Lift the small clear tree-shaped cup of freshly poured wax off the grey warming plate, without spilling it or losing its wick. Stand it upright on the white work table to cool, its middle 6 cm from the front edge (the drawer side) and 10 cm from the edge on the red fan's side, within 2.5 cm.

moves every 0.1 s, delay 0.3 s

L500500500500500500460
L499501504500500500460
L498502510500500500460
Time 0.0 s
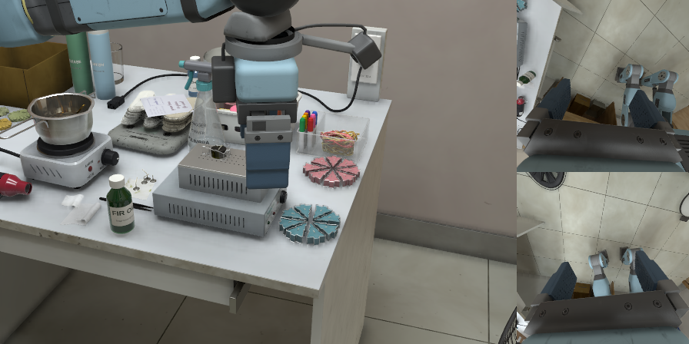C530 R552602276500600500508500400094e529562179 L501576389500600500508500400094e413553432

L497505522500501500470
L495508535500502500500
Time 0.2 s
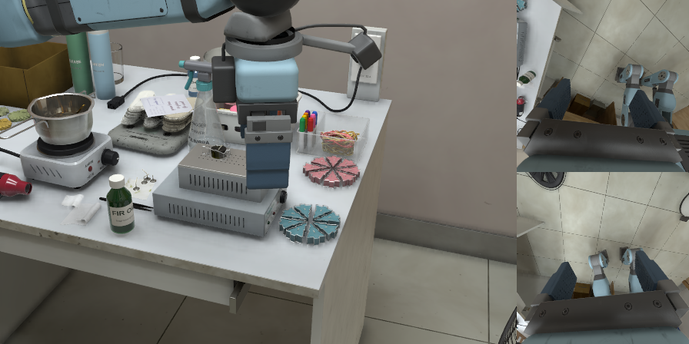C530 R552602276500600500508500400094e529562179 L501576390500600500508500400093e413553432

L493512544500503500500
L492515550500504500500
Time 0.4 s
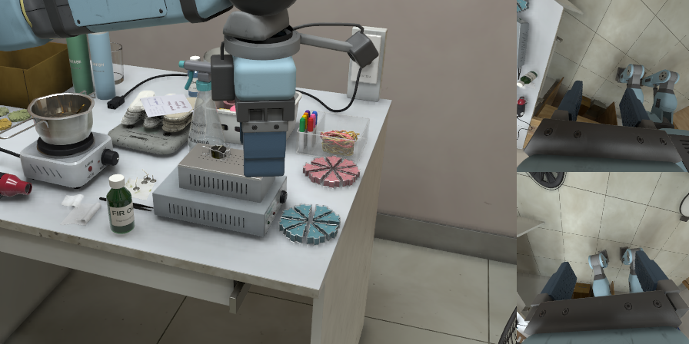C530 R552602276500600500508500400094e529562179 L500576393500600500508500400054e412554432

L492516552500504500500e480517498
L491517553501504500500e483515497
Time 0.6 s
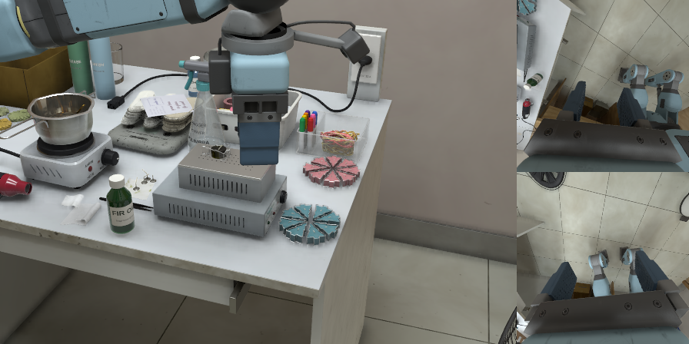C530 R552602276500600500508500400094e529562179 L499579401500600500506500400052e409558432

L491519553501505500500
L492520552500505500500
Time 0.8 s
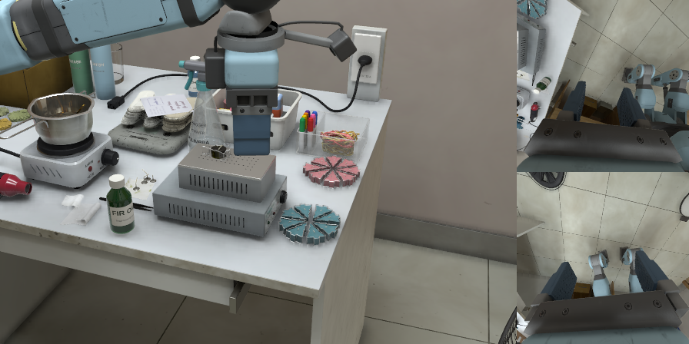C530 R552602276500600500508500400094e529562179 L497582413500600499503499400052e404564432

L493521551501505500500
L493521551501505500500
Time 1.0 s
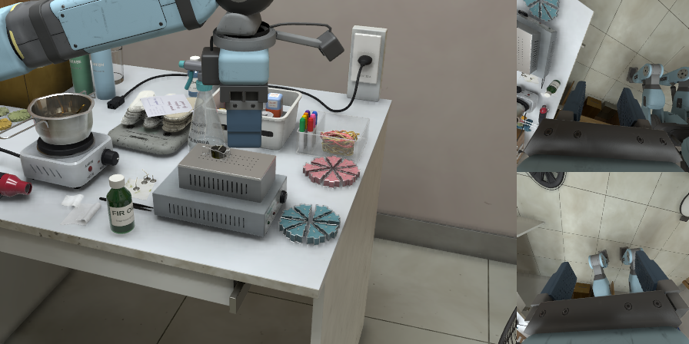C530 R552602276500600500508500400094e529562179 L495586424500600500499500400052e400567431

L492522551501505500500
L492524551501505500500
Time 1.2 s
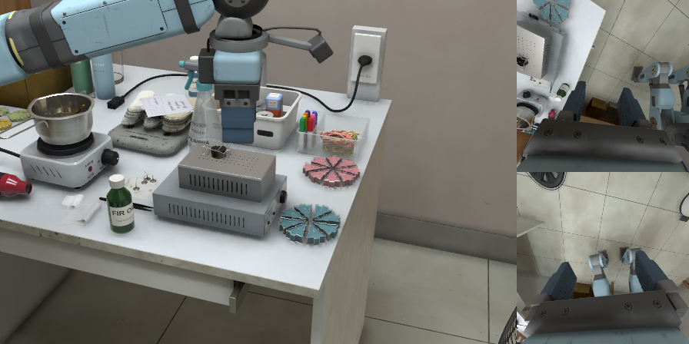C530 R552602276500600500508500400094e529562179 L493591436500600499495499400052e397570430

L493524550501505500500
L493525550501505500500
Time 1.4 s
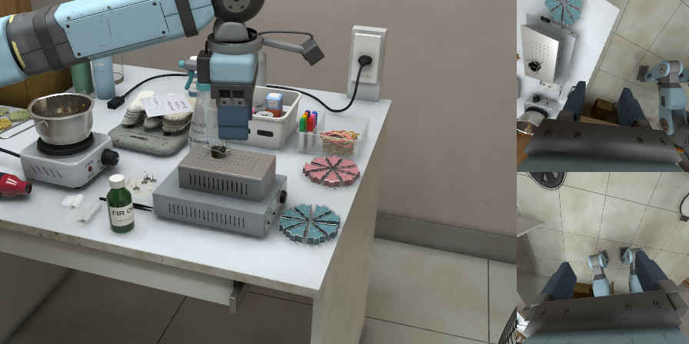C530 R552602276500600500508500400094e529562179 L492594444500600499492499400052e396570430

L493525550500504500500
L493526550500504499500
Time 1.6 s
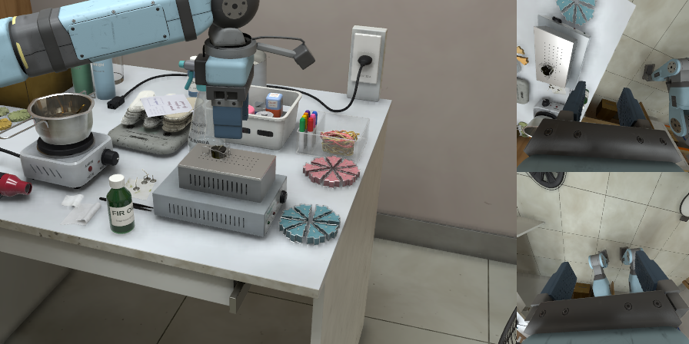C530 R552602276500600500508500400094e529562179 L490601458500600500488499401052e395570430

L494525546501503499500
L494523542501502500500
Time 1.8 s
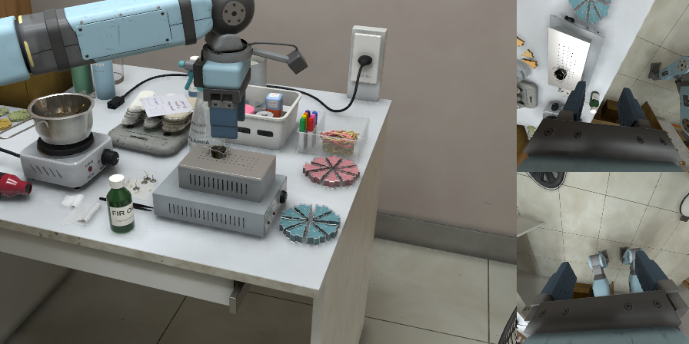C530 R552602276500600500508500400094e529562179 L488606469499600499484499401052e396569430

L496517533
L498511522
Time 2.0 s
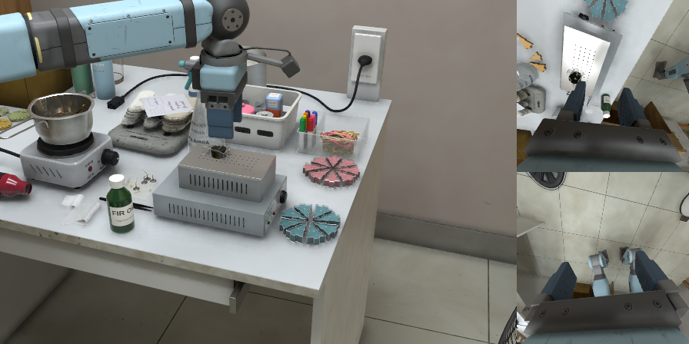C530 R552602276500600500508500400094e529562179 L486612480500600499481499402052e398566431

L499506511
hold
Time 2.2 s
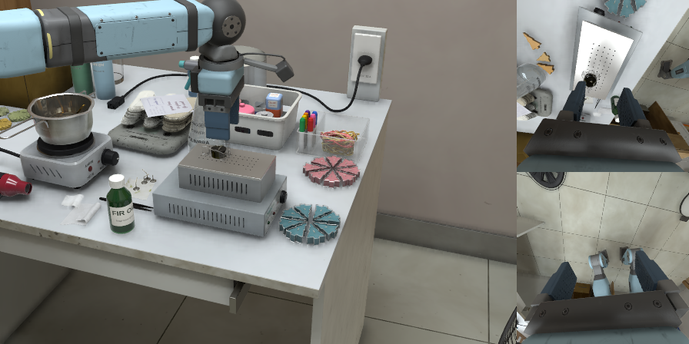C530 R552602276500600500508500400094e529562179 L485617489500600499480499402052e402564431

hold
hold
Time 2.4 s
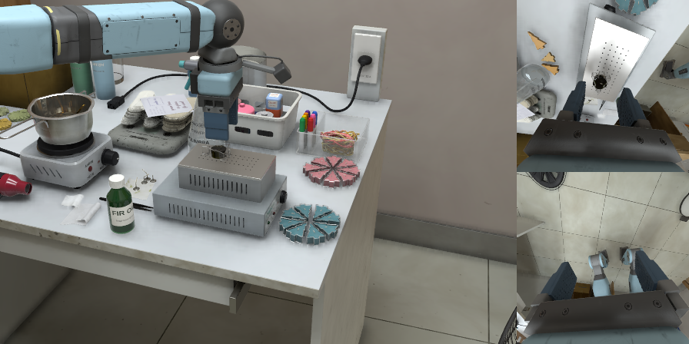C530 R552602276500600500508500400094e529562179 L484619493500600499480499402052e405562432

hold
L500504500
L499508500
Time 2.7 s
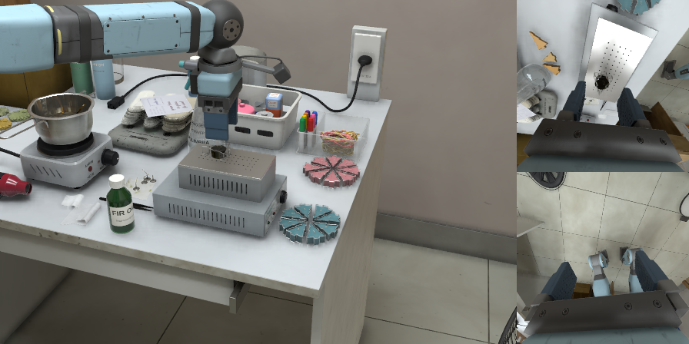C530 R552602276500600500508500400094e529562179 L484619493500600500480500402052e406562432

L499515500
L499520500
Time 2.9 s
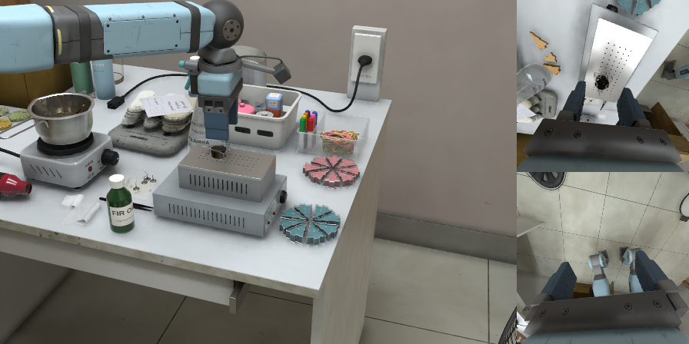C530 R552602276500600500508500400094e529562179 L484619493500600500480500402052e406562432

L500519500
L500515500
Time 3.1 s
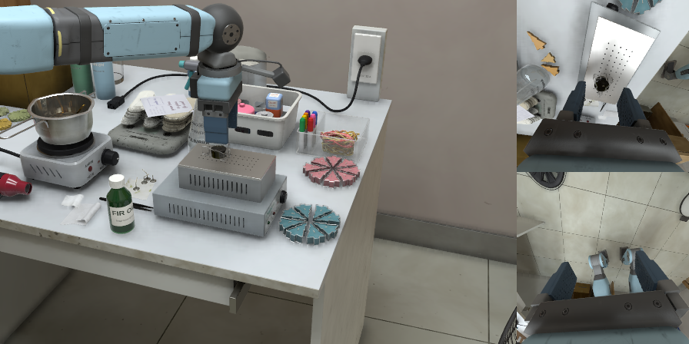C530 R552602276500600500508500400094e529562179 L484621493500600500480500402052e406562432

L500511500
L500507500
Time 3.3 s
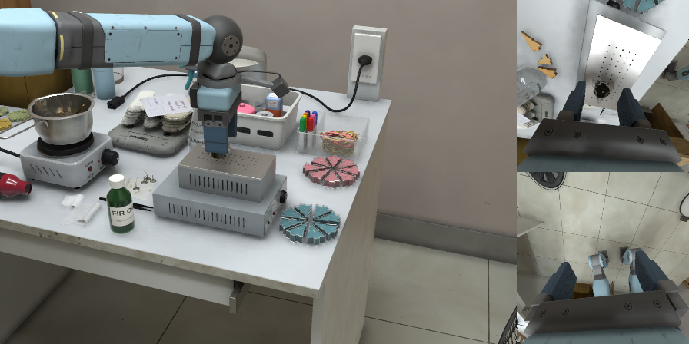C530 R552602276500600500508500400094e529562179 L484626493500600500480500402052e407561432

L500503500
hold
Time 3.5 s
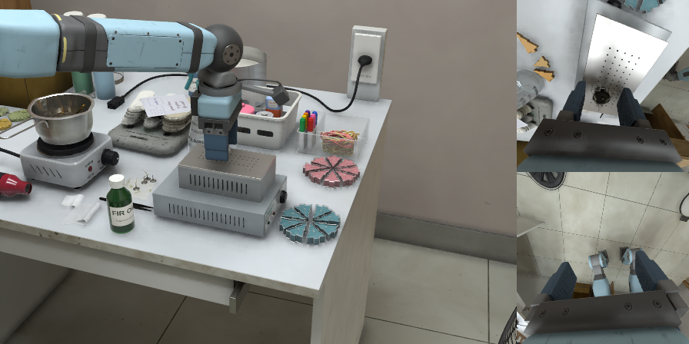C530 R552602276500600500508500400094e529562179 L484629493500600500480500402052e407561432

hold
L500500500500500500497
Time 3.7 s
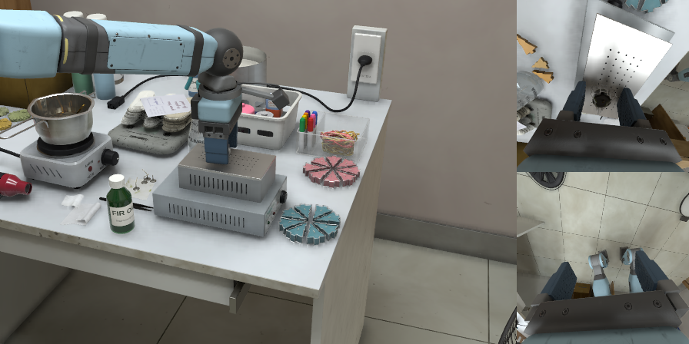C530 R552602276500600500508500400094e529562179 L484630493500600500480500402052e408561432

hold
hold
L500500500500500500497
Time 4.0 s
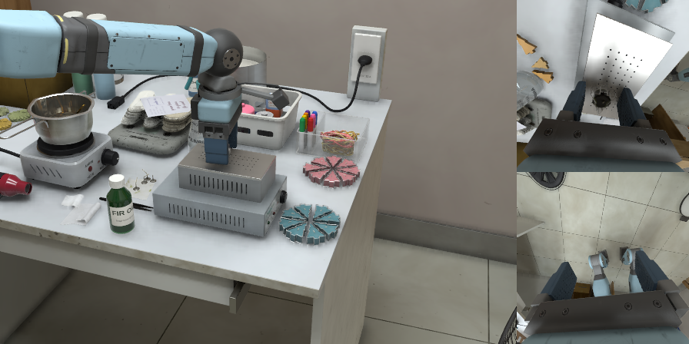C530 R552602276500600500508500400094e529562179 L484630493500600500480500402052e408561432

hold
L500500500500500500497
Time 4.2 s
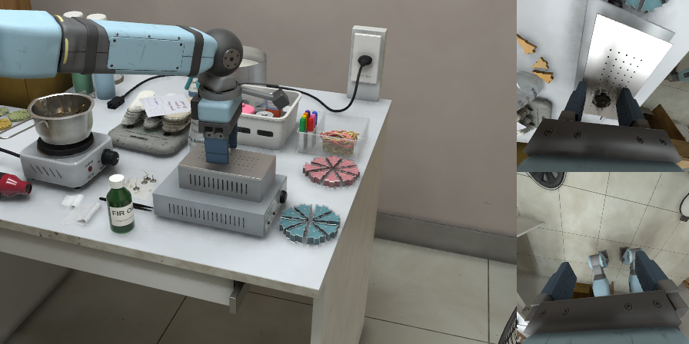C530 R552602276500600500508500400094e529562179 L484631493500600500480500402049e408561432

hold
L500500500500500500497
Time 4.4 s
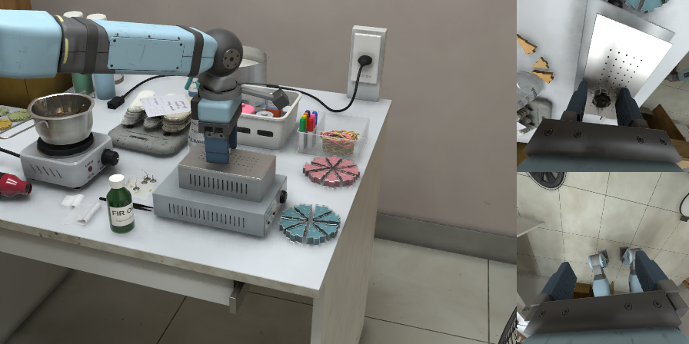C530 R552602276500600500508500400094e529562179 L484630493500600500480500402046e408561432

hold
L500500500500500500497
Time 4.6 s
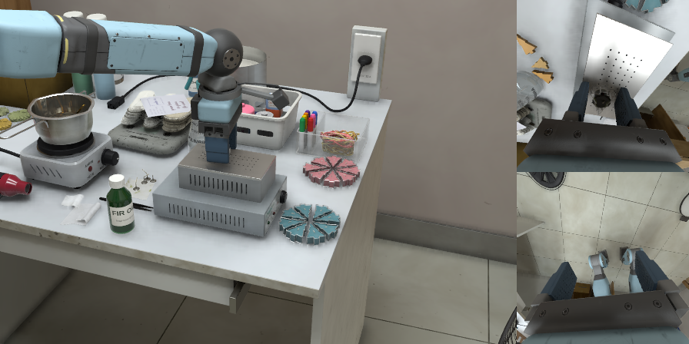C530 R552602276500600500508500400094e529562179 L484630493500600500480500402043e408561432

hold
L500500500500500500497
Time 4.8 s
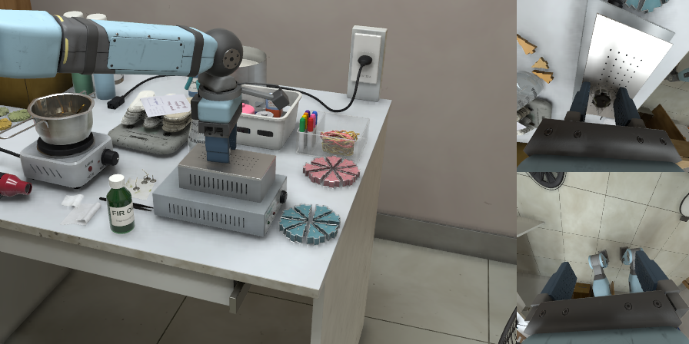C530 R552602276500600500508500400094e529562179 L484630493500600500480500402040e408561432

hold
hold
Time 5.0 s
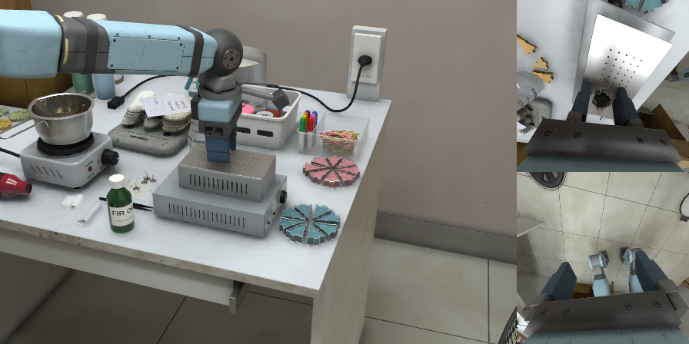C530 R552602276500600500508500400094e529562179 L484630493500600500480500402037e408561432

L500499500
L500497500
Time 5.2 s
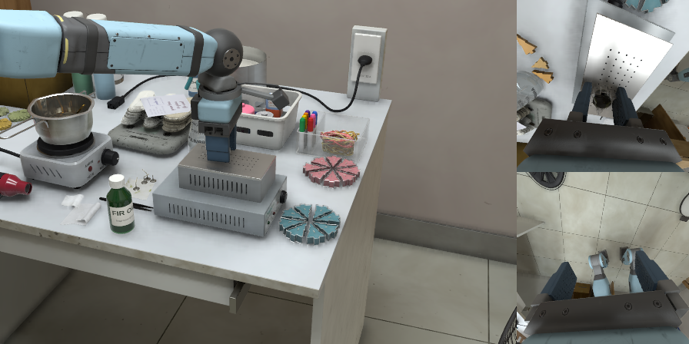C530 R552602276500600500508500400094e529562179 L484630493500600500480500402036e408561432

L500492500
L500488500
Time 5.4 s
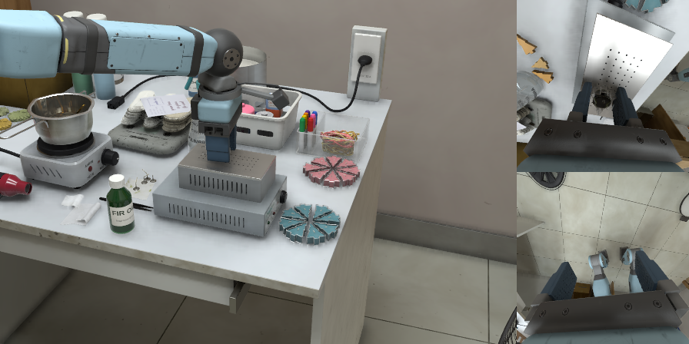C530 R552602276500600500508500400094e529562179 L484630493500600500480500402036e408561432

L500488500
L500491500
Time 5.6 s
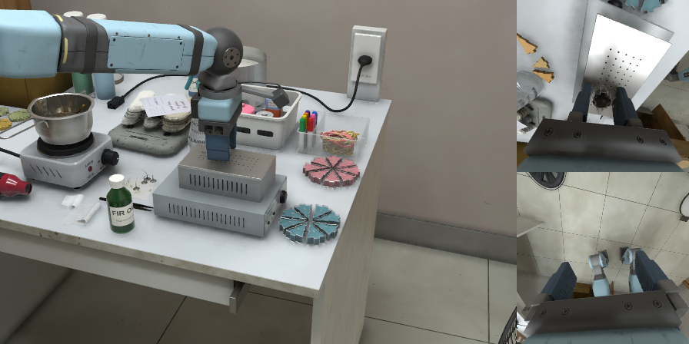C530 R552602276500600500508500400094e529562179 L484630493500600500480500402036e408561432

L500494500
hold
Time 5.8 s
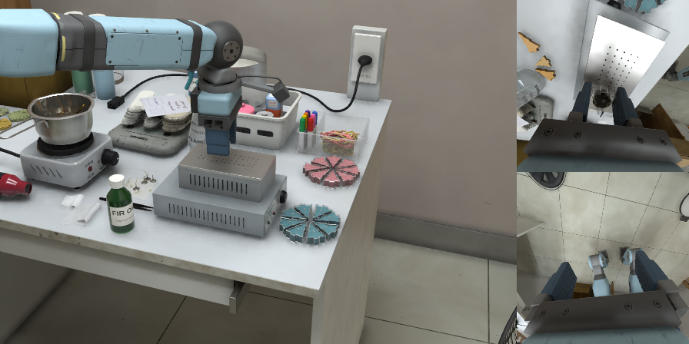C530 R552602276500600500508500400094e529562179 L484627493500600500480500402036e407561432

hold
hold
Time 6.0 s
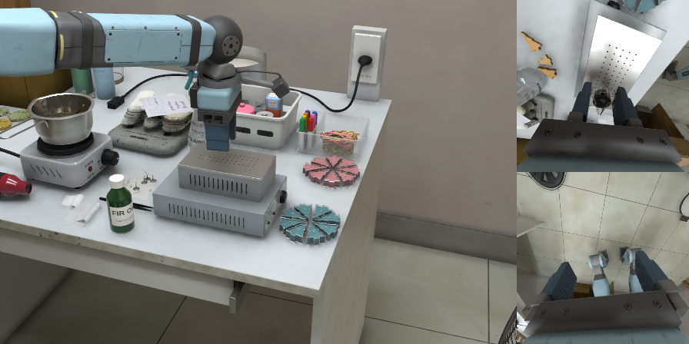C530 R552602276500600500508500400094e529562179 L484625493500600500480500402036e407561432

hold
hold
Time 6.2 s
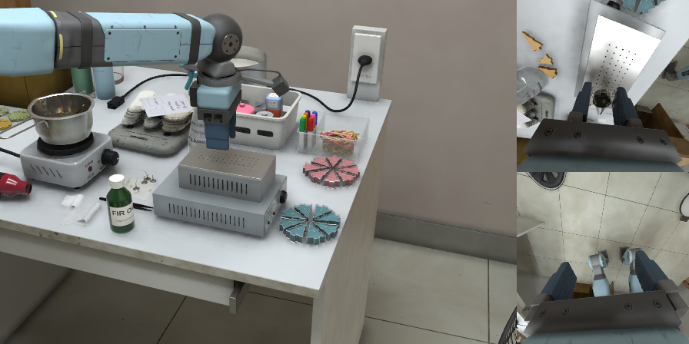C530 R552602276500600500508500400094e529562179 L484625493500600500480500402036e406561432

L501500498
L503500496
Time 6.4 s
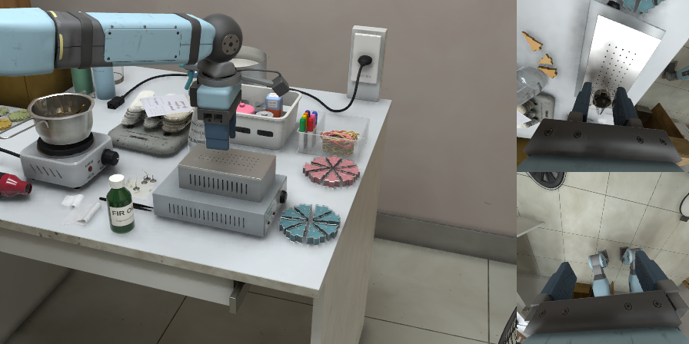C530 R552602276500600500508500400094e529562179 L484625493500600500480500402036e406561432

L504500492
L506500488
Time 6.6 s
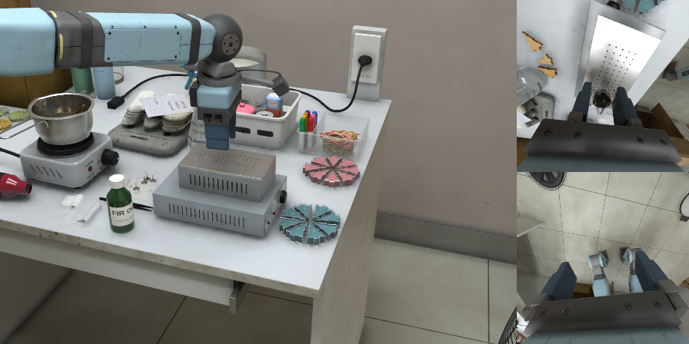C530 R552602276500600500508500400094e529562179 L484625493500600500480500402036e406561432

L508500484
L511500480
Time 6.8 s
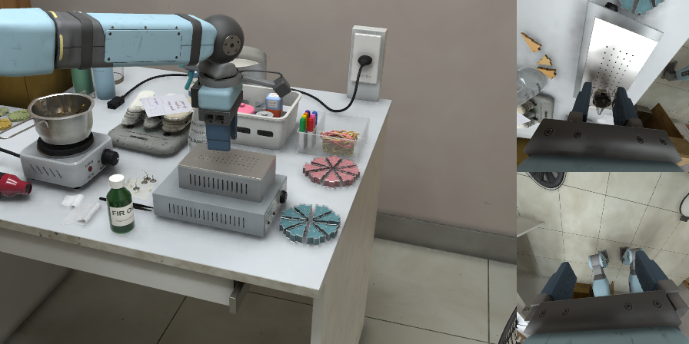C530 R552602276500600500508500400094e529562179 L485625492500600500480500402036e406561432

L513501476
L515502473
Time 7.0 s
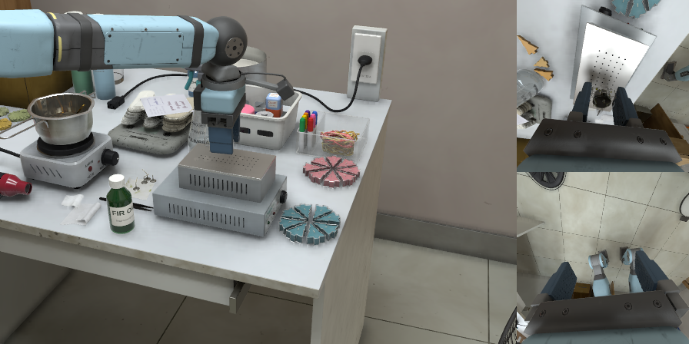C530 R552602276500600500508500400094e529562179 L486625488500600500480500402036e406562432

L515504471
L516505469
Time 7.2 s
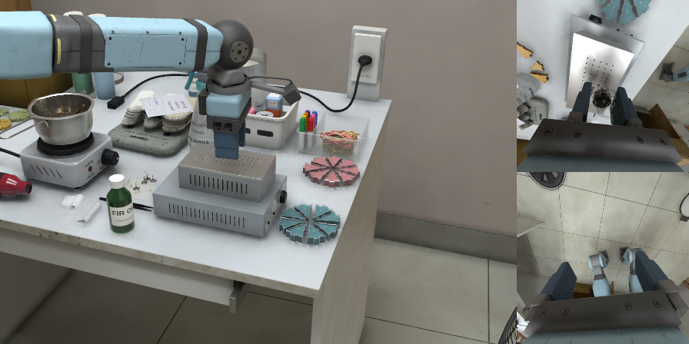C530 R552602276500600500508500400094e529562179 L489625484500600500480500402036e405562432

L516507470
L516509471
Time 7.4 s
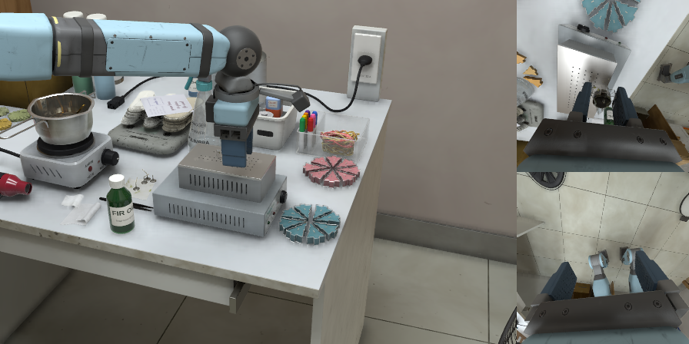C530 R552602276500600500508500400094e529562179 L492625477500600500480500402036e405562432

L515513472
L514517473
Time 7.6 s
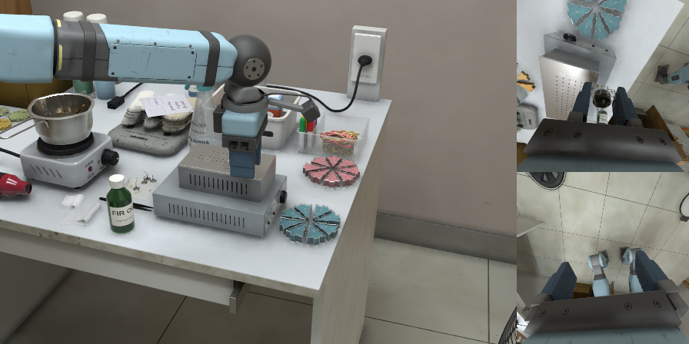C530 R552602276500600500508500400094e529562179 L496627471500600500480500402036e405562432

L512522477
L510526481
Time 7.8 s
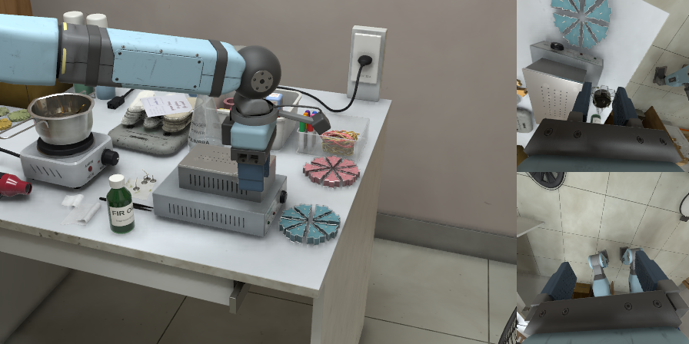C530 R552602276500600500508500400094e529562179 L499629464500600500480500402036e407561432

L508529486
L505529491
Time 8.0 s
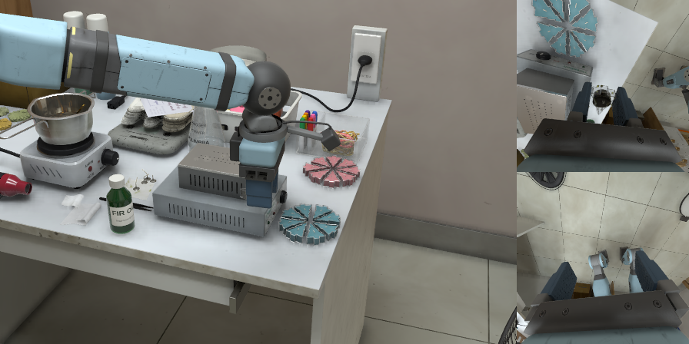C530 R552602276500600500508500400094e529562179 L502633459500600500480500402036e409560432

L503527495
L502523497e511503500
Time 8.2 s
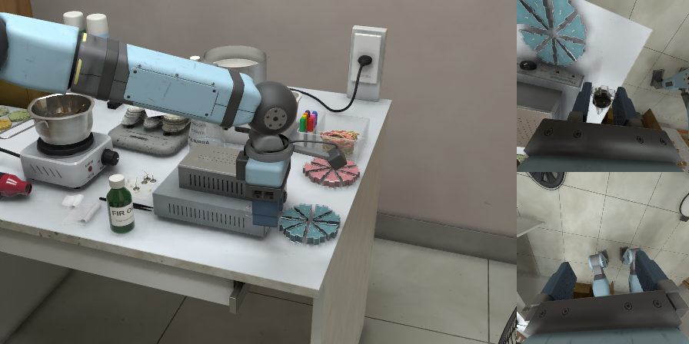C530 R552602276500600500508500400094e529562179 L504639455500600500480500402036e412560432

Re499502500 L501518498e507505500
L499514500
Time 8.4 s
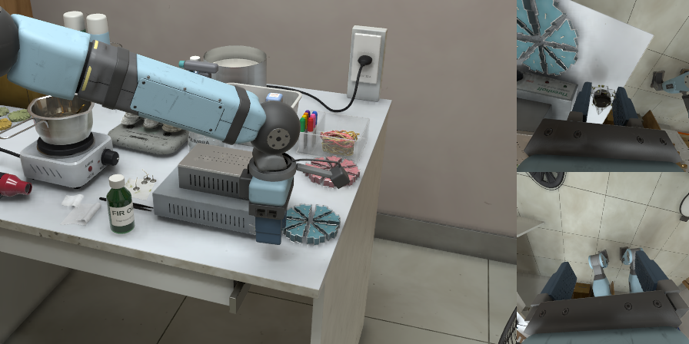C530 R552602276500600500508500400094e529562179 L505646453500600500480500402036e415559432

L500510500
L500508500
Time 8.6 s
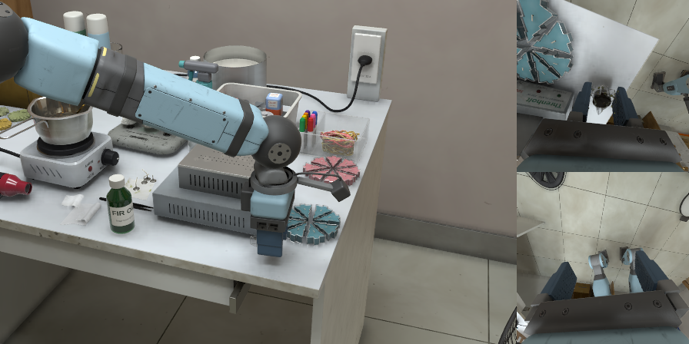C530 R552602276500600500508500400094e529562179 L506651452500600500480500402036e418560432

L500506500
L500504500
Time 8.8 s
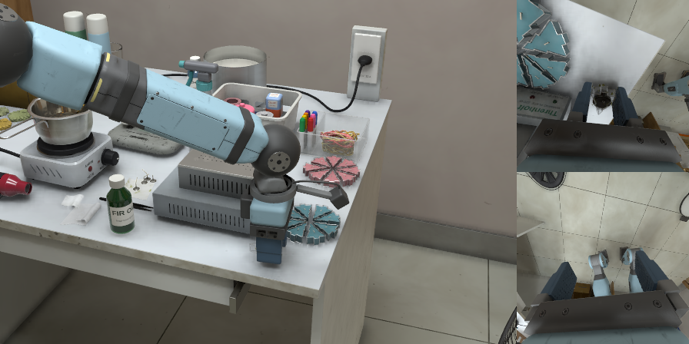C530 R552601276500600500508500400094e529562179 L505654452500600500480500402036e419561432

hold
hold
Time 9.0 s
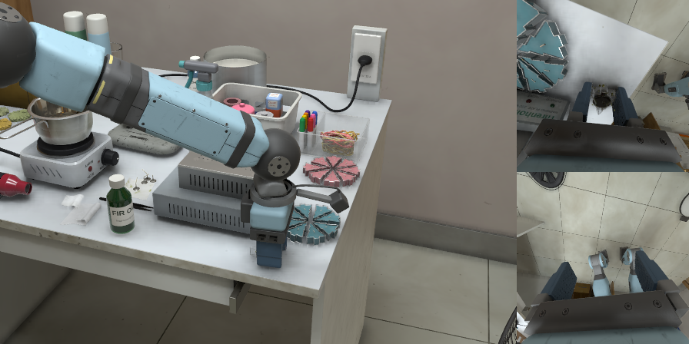C530 R552601276500600500508500400094e529562179 L505655452500600500480500402036e420561432

hold
L500502500500500500511
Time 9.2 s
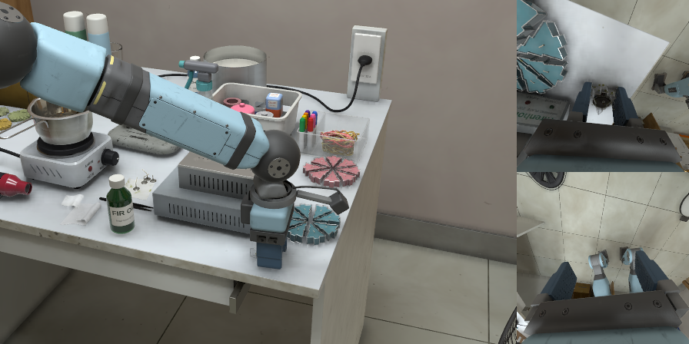C530 R552601276500600500508500400094e529562179 L505655452500600500480500402036e420561432

hold
hold
